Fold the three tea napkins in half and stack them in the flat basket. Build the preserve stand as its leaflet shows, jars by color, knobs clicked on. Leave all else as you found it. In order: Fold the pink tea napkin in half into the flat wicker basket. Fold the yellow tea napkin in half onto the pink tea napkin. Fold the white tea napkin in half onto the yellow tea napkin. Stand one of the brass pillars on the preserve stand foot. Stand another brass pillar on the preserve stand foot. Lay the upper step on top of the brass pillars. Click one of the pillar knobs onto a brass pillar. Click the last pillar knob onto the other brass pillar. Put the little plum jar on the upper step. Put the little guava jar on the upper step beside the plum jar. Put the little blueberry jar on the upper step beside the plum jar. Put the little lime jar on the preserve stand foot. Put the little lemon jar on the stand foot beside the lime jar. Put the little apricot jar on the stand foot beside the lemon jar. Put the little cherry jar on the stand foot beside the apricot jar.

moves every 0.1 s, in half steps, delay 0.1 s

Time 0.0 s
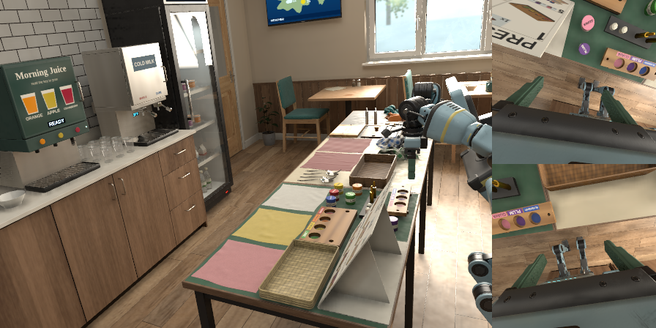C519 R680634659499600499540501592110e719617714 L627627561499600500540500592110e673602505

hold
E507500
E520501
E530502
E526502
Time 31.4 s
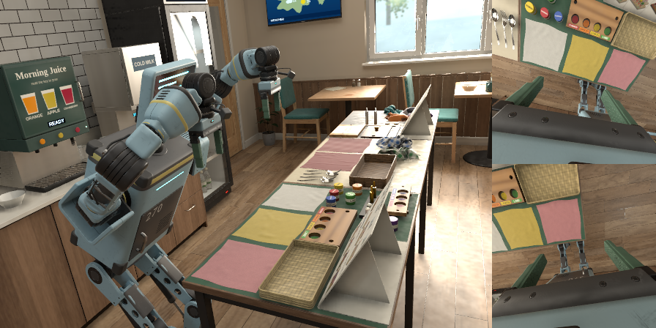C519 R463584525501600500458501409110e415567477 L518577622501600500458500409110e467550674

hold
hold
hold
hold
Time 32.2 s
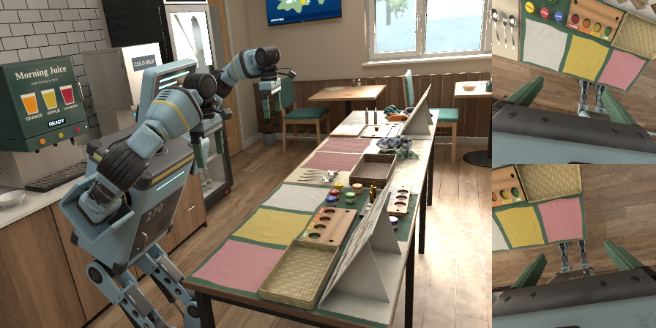C519 R464585527501600504458504409110e416568477 L518577622501600500458500409110e467550674

R500508525515502501500e497500497
R500508532517502501500e499504496
R500510540521502502500e500508494
R498508545526504502500e501510491
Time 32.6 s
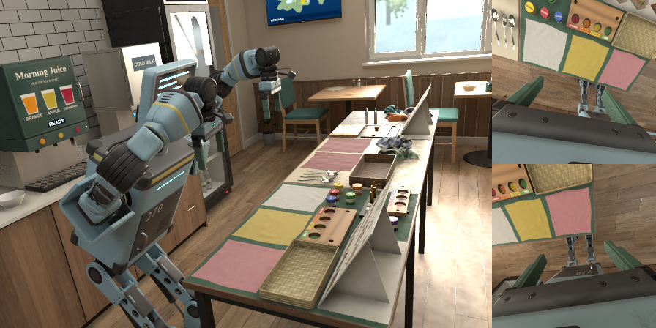C519 R464587534500599517457515411110e416568476 L518577622501600500458500409110e467550674

R497506549528506503500e501512491
R494504554531506505500e499512492
R494502559534508508500e499512490
R492496561537510511500e501514489
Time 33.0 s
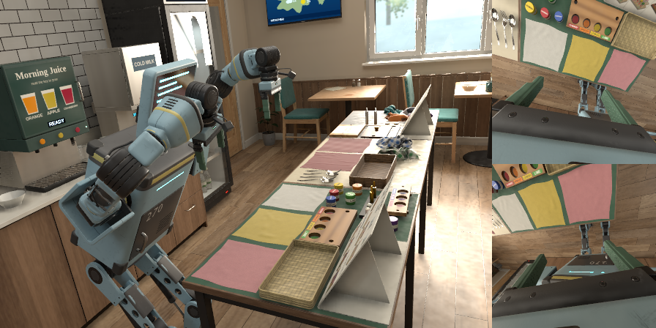C519 R463588546497592540451533419110e416571474 L518577622501600500458500409110e467550674

R491492564540512512500e501516489
R490488566541516516500e500518487
R490480566545518521500e500516487
R491472564546520525500e500518487
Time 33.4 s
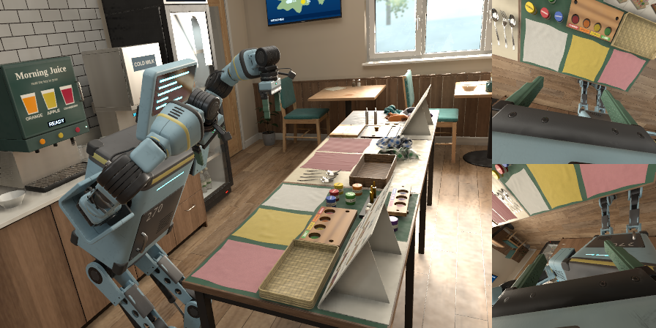C519 R461585561493574567438549439110e416574472 L518577622501600500458500409110e467550674

R494468561545522530500e501518489
R498462559547524535500e503522489
R503458554547526542500e502524487
R510456545547530550500e503524489
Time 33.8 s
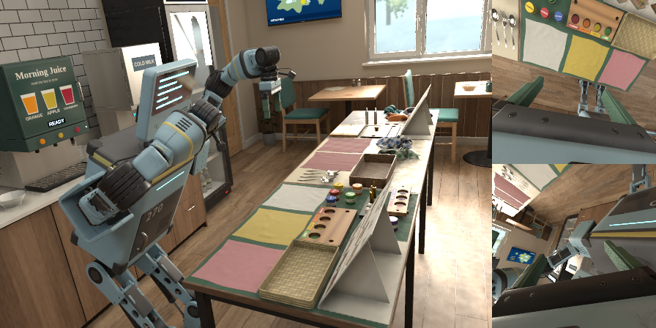C519 R460577573492544589416546470110e417578470 L518577622501600500458500409110e467550674

R519456538547530554500e503524489
R528458529546530559500e503524489
R538462519546532565500e503522491
R546474513543534570500e505528490
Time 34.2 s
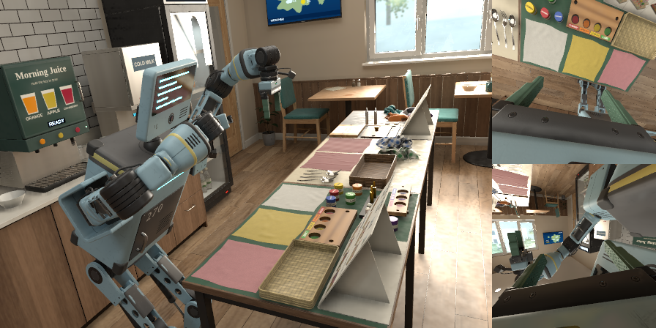C519 R466567580503508600400507502110e417583468 L518577622501600500458500409110e467550674

R554484504540534573500e506528492
R561498495539532576500e504524492
R567516487538534578500e504526492
R567534481534534581500
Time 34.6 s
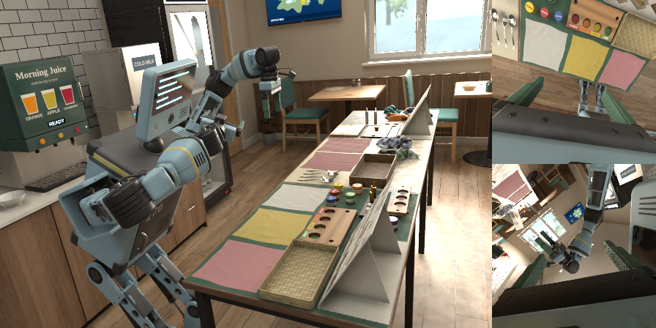C519 R479567579530488595417448519110e418588466 L518577622501600500458500409110e467550674

R565550475533534584500
R562568472531536583500
R553586470528536581500
R542602468524536583500e503524495
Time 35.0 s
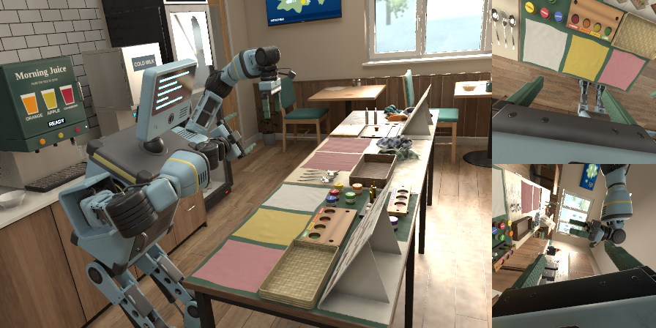C519 R493582573560495580471406516110e419594464 L518577622501600500458500409110e467550674

R528614464520536582500e503526497
R514622464517536579500e500522494
R499626463512538576500e501520496
R481628462507538575500e503520497
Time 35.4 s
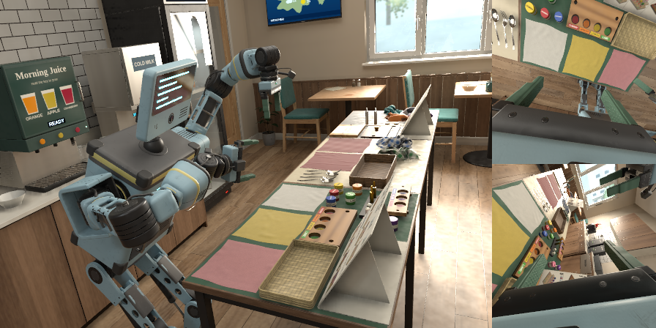C519 R496608565573526562533406501110e419600463 L518577622501600500458500409110e467550674

R467628462504536572500
R454622462500534567500
R442614462497532564500e499516496
R433604461494532561500e502524499
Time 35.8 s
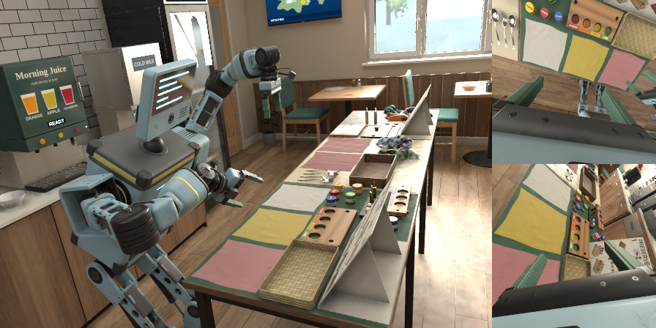C519 R487635557564562545574435484110e419604462 L518577622501600500458500409110e467550674

R426594461491530557500e503522501
R423582464489526552500e499514498
R421570464486524547500e503512501
R421560464485522545500e503514501
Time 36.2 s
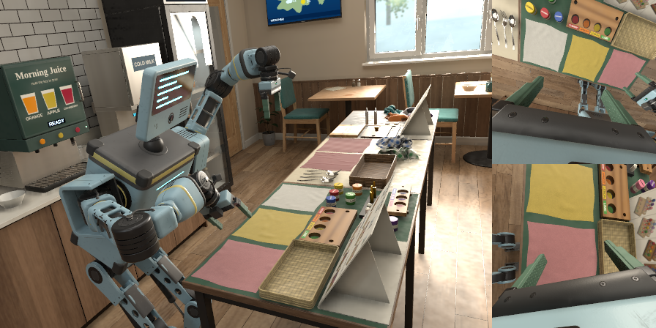C519 R470654548542587527589467470110e419608462 L518577622501600500458500409110e468550674

R424550466484520541500e502514499
R428540466484518535500e500510500
R434532471484514530500e499506498
R443524472486512528500e499508498
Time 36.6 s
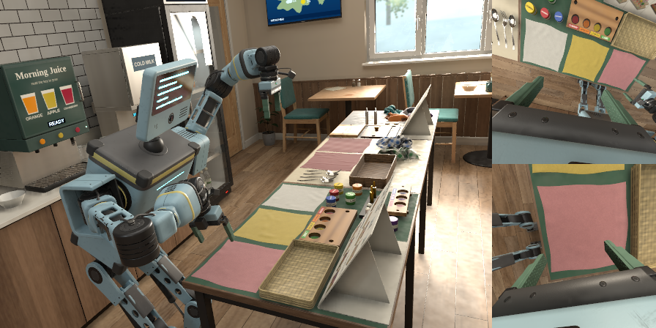C519 R454664541519597513591488460110e419611461 L518577622501600500458500409110e467550674

R448518475486510523500e500510500
R455512479487508519500e503508501
R465510482490506516500
R475506487492504513500
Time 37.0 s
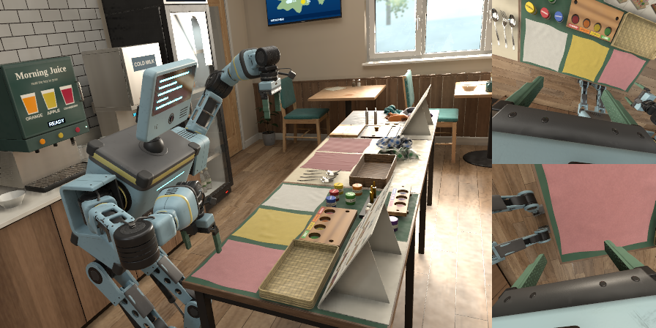C519 R444667536504600503589498454110e418613461 L518578622500600500458500409110e468550674

R482504491494502508500
R488502495497502503500
hold
hold
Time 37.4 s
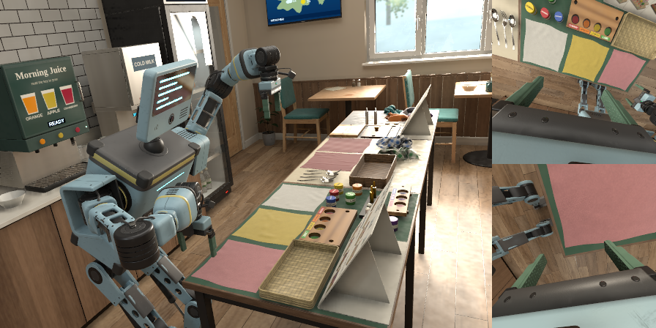C519 R441668535500600500588500453110e419612461 L518577622501600500458500409110e467550674

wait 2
L499502504
L497504509499496503500
L495506518499494503500
L493508525497492505500
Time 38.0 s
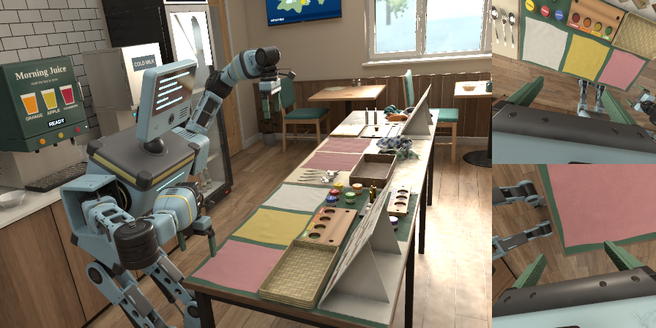C519 R441668535501600500588500453110e419612461 L517578624499600499460499408110e467551676

L490510533496490506500
L487514538496488508500e487510538
L484520543495486510500e486512540
L481524544493484511500e486520547
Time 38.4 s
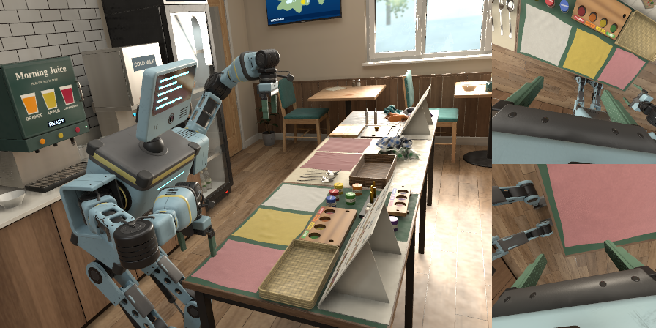C519 R441667535501600500588499453110e418612461 L515581632494600495469494405110e465553684

L475530548494482513500e485528551
R500500500 L472536549493482517500e485534553
L467542548492484520500e486540555
L463546543492484520500e485546557
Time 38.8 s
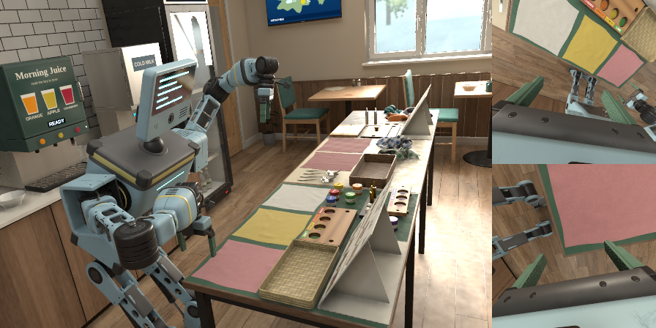C519 R441668535501600500588500453110e418612461 L509589643483598488483485403110e461561696

L458550539490484522500e487554557
L453556532489486525500e489562556
L449558525488490527500e491568551
L445560513488492529500e496574545
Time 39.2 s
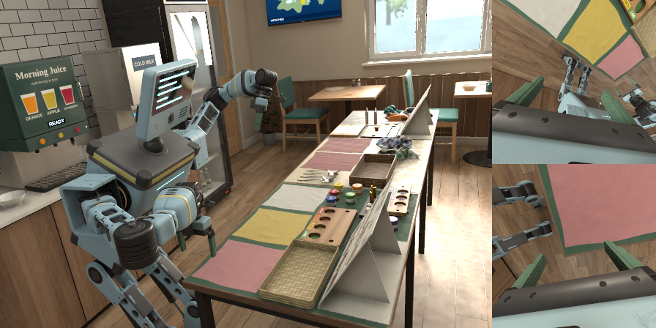C519 R441668535501600500588500453110e418612461 L499601650468592477497475403110e459575708

L440562504489496531500
L440562496491502530500
L453566490488506523500e509590527
L477574486483512512500e516592516
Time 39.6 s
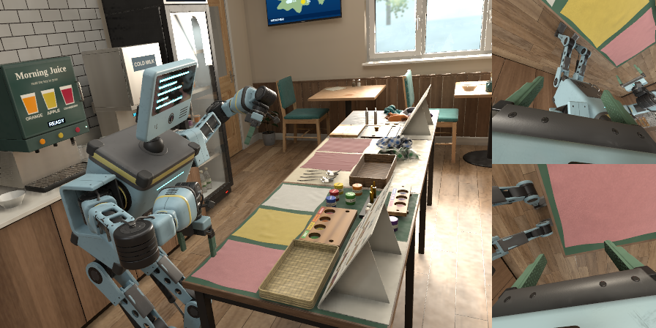C519 R441668535501600500588500453110e418612461 L487616650450581470503467406110e460594716

L498578482481516500500e519586507
L507580470479520494500e525582498
L507578458478524490500e534582487
L504572446480528490500e541578476
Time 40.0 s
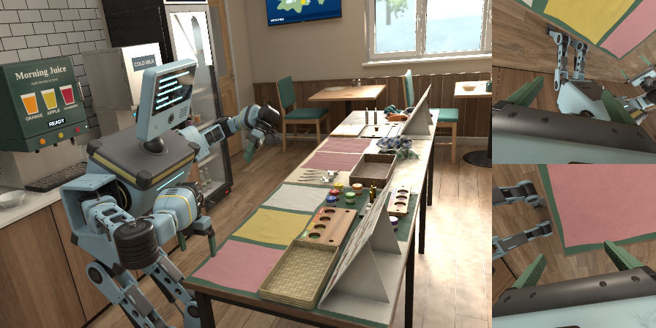C519 R441668535500600500588500453110e418612461 L487633643447577465488453413110e465613716

L500566435481532487500e546572466
L497560425482534485500e551564456
L491556419482536485500e550554453
L486548416484540482500e554544445
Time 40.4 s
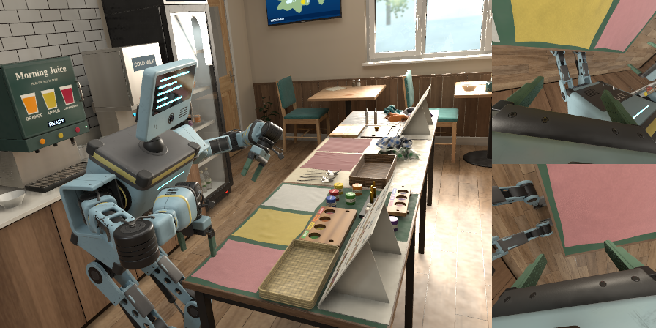C519 R441668535501600500588499453110e418612461 L486647627446578469461444427110e476628706

L481540414485542480500e556534438
L477534415484542478500e554524432
L474530418486544477500e553516429
L471526421488544475500e551504425
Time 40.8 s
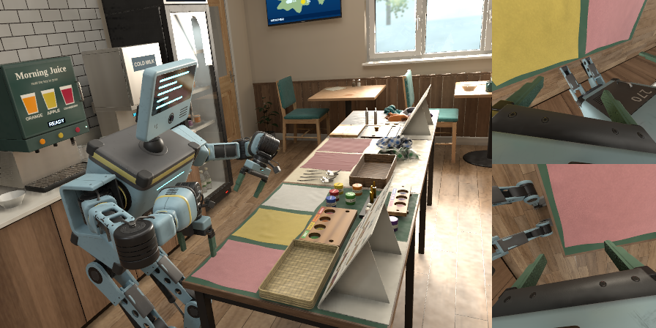C519 R441668535501600500588500453110e419612461 L481655609450584478431446451110e489634691

L468522426490544474500e548494426
L469518434490546474500e544486427
L468516441492544475500e540480428
L468516447494542475500e534478430
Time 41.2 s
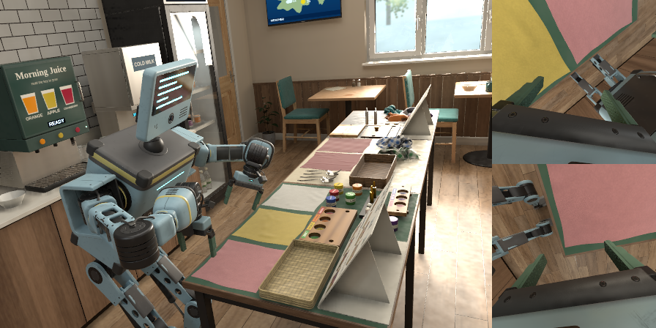C519 R441668535500600500588500453110e419612461 L475660594462591487410460482110e499631674

L471516455494542475500e529470432
L475516462496540476500e524466438
L477514467497536478500e519466441
L481512473499534477500e516466446
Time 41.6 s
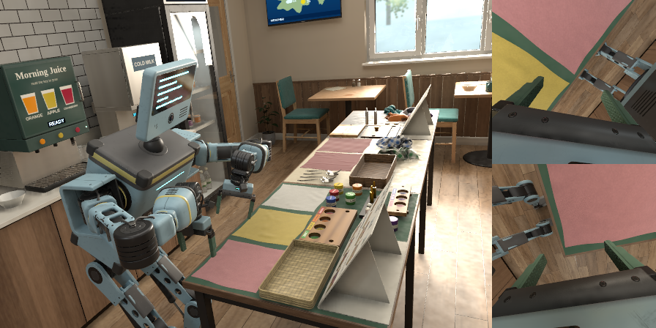C519 R441668535501600500588499453110e418612461 L469663584476597494403477512110e504624660

Re500508500 L483514480500532479500e513466450
L486512483500530481500e509468455
L489510487501526483500e506470460
L493508490500522485500e502472466
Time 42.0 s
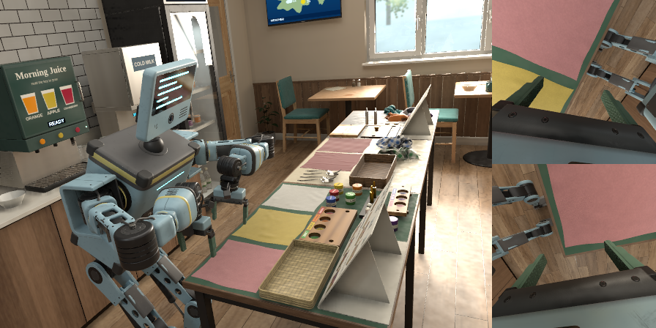C519 R441667535501600500588499453110e418613461 L466666580491600498406492534110e506617649

L494508494500518487500e502478474
L496506495501514489500e501480477
L497506497502512493500
L497504497501508496500
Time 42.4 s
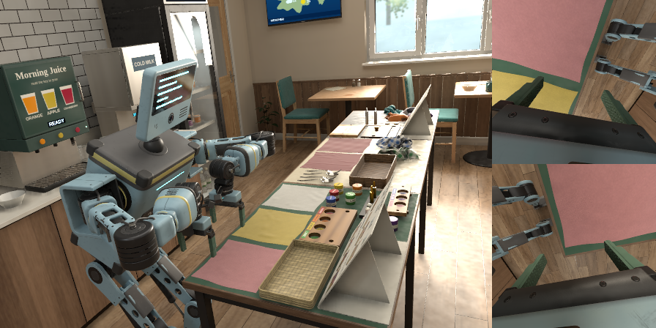C519 R441668535501600500588500453110e418613461 L465667579499600500411499545110e506613644

L499502498499504498500e501490496
L500500500e500490500
Le498498501
L500500500500500500500
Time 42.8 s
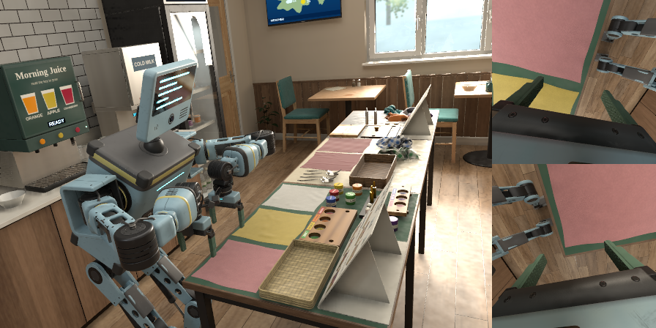C519 R441667535501600500588499453110e418613461 L464667579500600500412500547110e506612643

hold
hold
L500498500
hold
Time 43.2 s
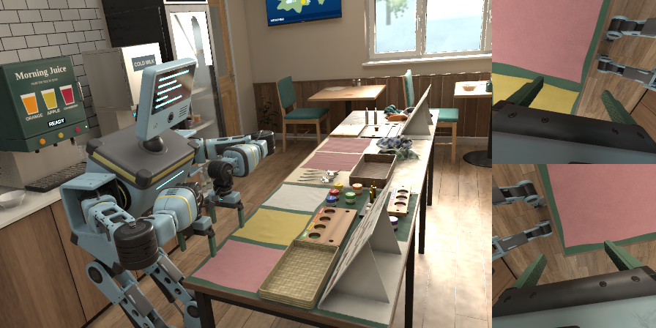C519 R441668535501600500588500453110e418612461 L464668579500600500412500547110e506612644

L500498500
L500498500
hold
hold
E499502
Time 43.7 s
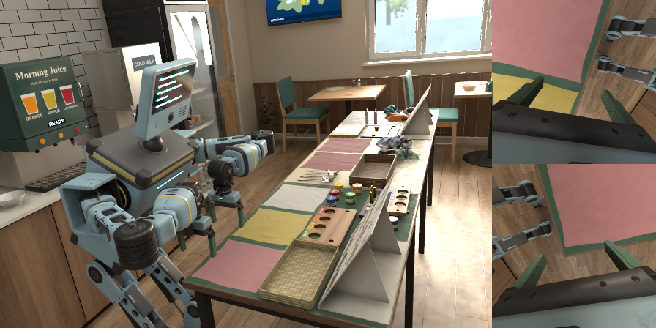C519 R441668535501600500588500453110e418612461 L464667579500600500412500547110e506612644

E496519
E490548
E484581
E479602
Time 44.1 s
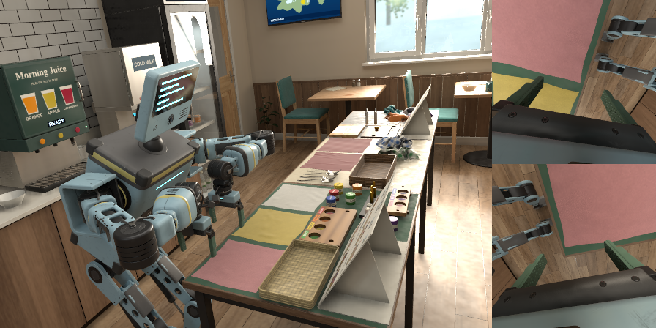C519 R441668535501600500588500453110e418612461 L464667579500600500412500547110e506612644

E478606
E482588
E489556
hold
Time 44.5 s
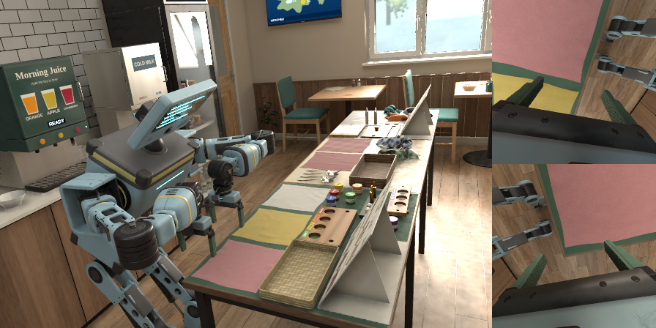C519 R441668535501600500588500453110e418612461 L464667579500600500412500547110e506612644

hold
hold
hold
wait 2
R498526501501500502460 L500526500500500500460
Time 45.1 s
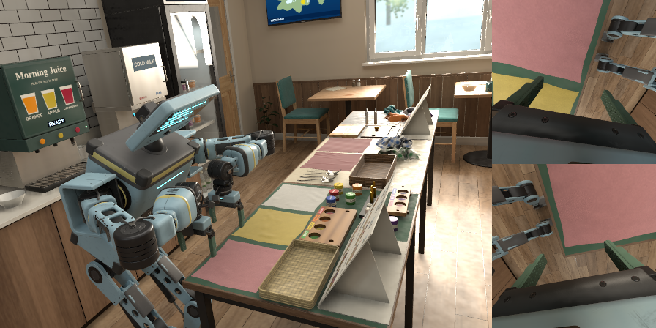C519 R441668535501600500588500453110e418612461 L464667579500600500412500547110e506612644

R498550501501500502460 L502550499500500500460
R498554501500500500460 L502554499500500500460
R498546501500500500460 L502546499500500500460
R498540501500500500460 L500540500500500500460
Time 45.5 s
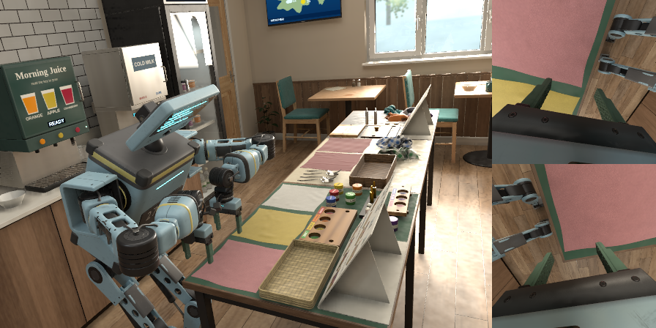C519 R441677535500600500588500453066e418620461 L465677579500600500412500547067e506619643

R498534501499500498474 L500534500500500500472
R498526501 L502528499
R498520501 L502522499
R500514500 L501514502
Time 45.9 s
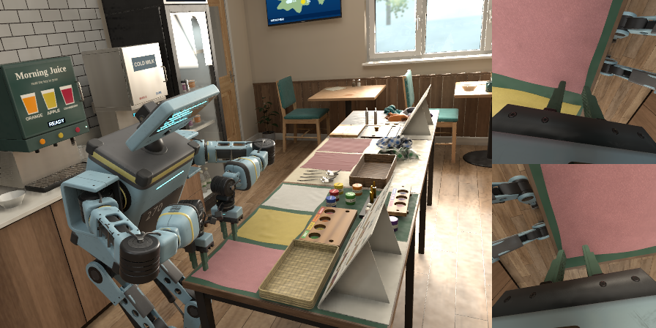C519 R440684535500600500588500453033e418624462 L465684579500600500412500547032e506623643

R500510500 L500508500
R500506500 L500506500
R500506500 L500506500
R500508500 L500506500
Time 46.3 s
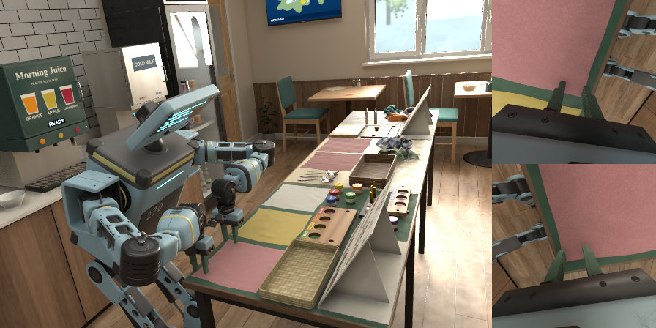C519 R440686535500600500588500453033e418625462 L465686579500600500412500547032e506624644

R500508500 L500508500
R500506500 L500508500
R500506500 L500506500
L500504500
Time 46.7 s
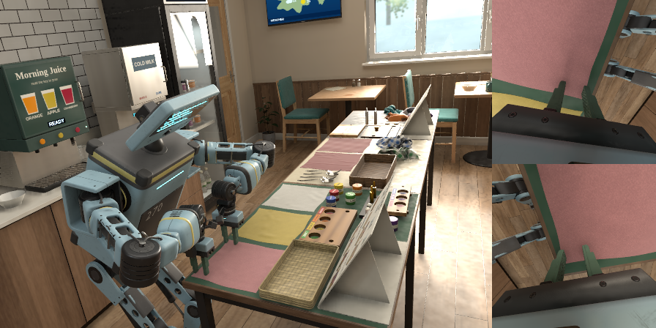C519 R440688535500600500588500453033e418626462 L465688579500600500412500547032e505625644

hold
hold
R498504501 L500502500
L500504500
R498506501
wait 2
R502506499501500502494 L502504499500500500494
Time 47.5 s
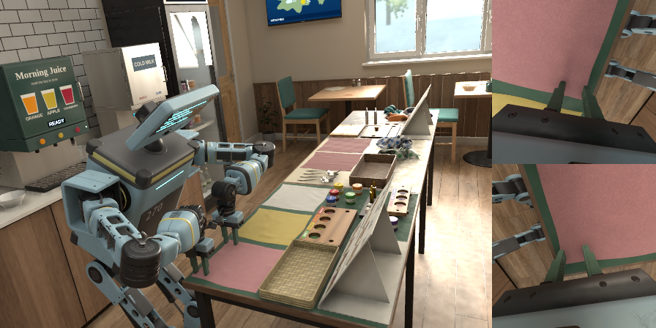C519 R440688535501600500588499453033e418626462 L465688579500600500412500547032e505625644

R503506497501500502490 L504504498500500500490
R503506497 L504504498
R503506497500500500494 L504504498501500502495
R505506496 L505504497
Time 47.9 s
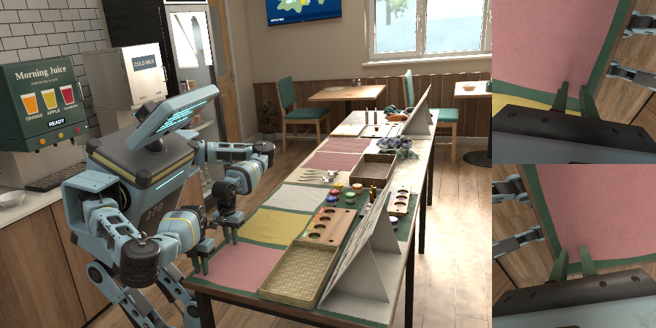C519 R441688535500600500588500453018e417626462 L466688578500600500412500547017e505625644

R505504496500500500496 L505502497500500500496
R506504495 L507502497
R506504495500500500496 L507502497500500500496
R508504494 L507502497
